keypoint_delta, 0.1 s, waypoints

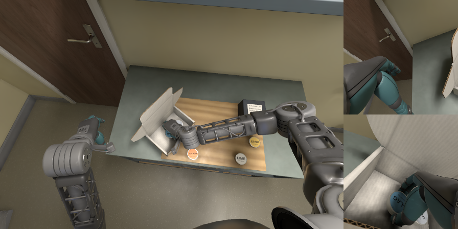R -6 786 207, -1 100 0, -63 -1 77, 51, tips 15 13 124, 24 79 126, 7 78 125, -10 42 56. L -253 542 134, 0 100 0, 36 0 -93, 96, tips 15 12 123, 21 -106 124, 4 -106 125, -13 -107 122. Base. Camera 816, 0 93 37, 100 0 0

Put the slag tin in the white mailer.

R500501500492500512510501488t500504500i500498500m500498500r500500500 L500501500 B500500500
